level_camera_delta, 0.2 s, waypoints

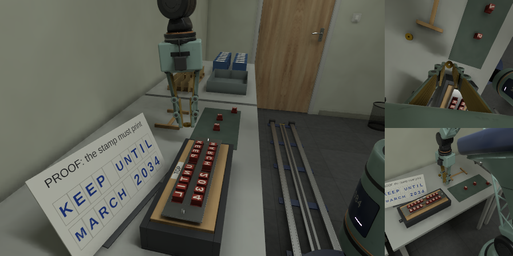R -11 314 715, 9 100 -1, 100 -9 -3, 25. Base. Camera 413, 1 43 90, 100 -3 0

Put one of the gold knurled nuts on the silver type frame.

R510495475491390503494 B500499500
